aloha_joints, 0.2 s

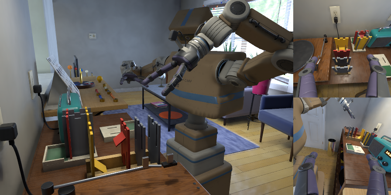R joints 5 69 14 138 -42 28 158, 315 -176 157, 22 95 -23, 97 -19 17, 126, tips 0 -74 146, 0 74 147. L joints 133 63 -88 108 -76 -2 -143, 519 356 261, 77 -16 -62, -20 -98 1, 126, tips 0 75 146, 0 -74 147. Torso joints 338. Base. Camera 826 830 372, -49 -83 -25, -86 51 0
[2.321, 1.102, -1.533, 1.888, -1.329, -0.036, -2.500, 1.00, 0.000, 0.075, 0.146, 0.000, -0.074, 0.147, 0.081, 1.201, 0.251, 2.408, -0.737, 0.497, 2.755, 1.00, 0.000, -0.074, 0.146, 0.000, 0.074, 0.147, 0.338, 0.000, 0.000, 0.000]

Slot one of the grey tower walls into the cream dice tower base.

[2.306, 1.094, -1.455, 1.878, -1.381, -0.033, -2.503, 1.00, 0.000, 0.075, 0.146, 0.000, -0.074, 0.147, 0.088, 1.202, 0.292, 2.426, -0.741, 0.503, 2.788, 1.00, 0.000, -0.074, 0.146, 0.000, 0.074, 0.147, 0.314, 0.000, 0.000, 0.000]
